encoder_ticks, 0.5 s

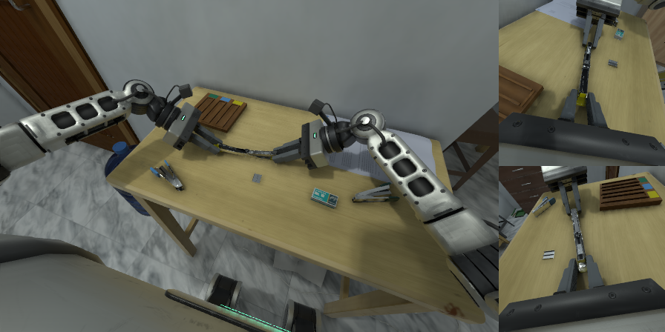R joints 44 15 -48 77 -92 70 -63, 466 56 16, -11 81 -57, 99 13 0, 18. L joints 34 61 -45 92 -64 63 -75, 443 221 19, 11 -78 -62, -99 -14 0, 19. Torso joints 304. Base. Head 18 52. Camera 112 23 419, 58 18 -79, 30 -95 0
2544,2223,1507,2921,1000,2847,1333,18,2438,2742,1532,3098,1317,2763,1195,19,304,0,0,2048,2248,2643

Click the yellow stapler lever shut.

2544,2223,1507,2921,1000,2846,1334,12,2533,2743,1520,3190,1250,2790,1365,17,304,0,0,2048,2248,2643
